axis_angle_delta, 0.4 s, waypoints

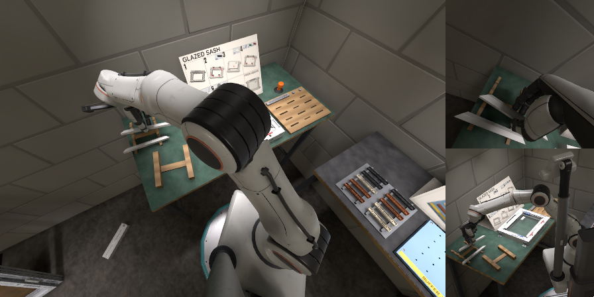R 316 657 101, -15 -9 -98, 81 55 -17, 18, tips 21 46 176, 33 85 178, 9 85 178, -14 59 81, -31 59 73. Base. Camera 2 180 698, 46 15 -87, 32 -95 0

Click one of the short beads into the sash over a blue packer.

position: 3.3 -11.2 0.3; rotation: -0.04 0.09 -0.99 26.7; gripper: 0.3; thumb: 0.2 1.3 -0.4; index: -0.1 -0.8 -0.2; middle: -0.1 -0.6 -0.3; ring: 0.0 0.2 -0.1; little: 0.0 0.1 -0.1
base: 0.0 0.0 0.0
